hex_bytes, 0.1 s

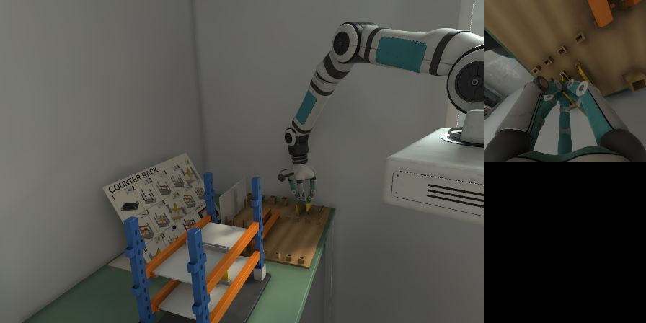R 223 468 1106, 13 99 -6, 40 0 92, 8, tips 0 -13 146, 8 -3 147, 8 9 146, -8 9 146, -8 -3 147. Base. Camera 1368, -1 26 96, 100 5 0

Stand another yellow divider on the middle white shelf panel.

7FA74771980081B783FFF800800800800800800800800800800800800800800800800800800
